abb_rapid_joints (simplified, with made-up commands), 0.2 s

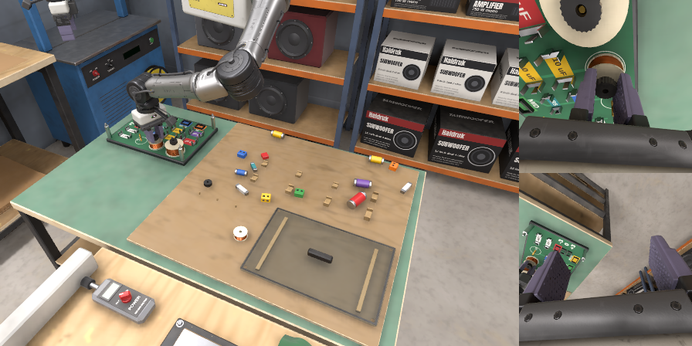R joints 88 73 -87 121 -90 91 -97, 420 -360 298, 0 1 -100, -57 -82 -1, 94. L joints 66 23 -98 97 65 -76 159, 457 53 57, 0 0 -100, 99 -17 0, 23. Torso joints 510. Base. Camera 1029 918 744, -60 -46 -66, -60 80 0
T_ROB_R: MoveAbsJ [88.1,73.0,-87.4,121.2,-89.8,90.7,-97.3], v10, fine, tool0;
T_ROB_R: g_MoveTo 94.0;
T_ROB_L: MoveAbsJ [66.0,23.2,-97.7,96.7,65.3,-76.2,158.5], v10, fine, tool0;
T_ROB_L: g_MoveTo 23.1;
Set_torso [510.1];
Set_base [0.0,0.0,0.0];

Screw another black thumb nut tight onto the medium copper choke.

T_ROB_L: MoveAbsJ [66.9,23.0,-99.1,96.8,65.9,-75.3,147.6], v30, fine, tool0;
T_ROB_L: g_MoveTo 0.0;
Set_base [0.0,-0.2,0.0];
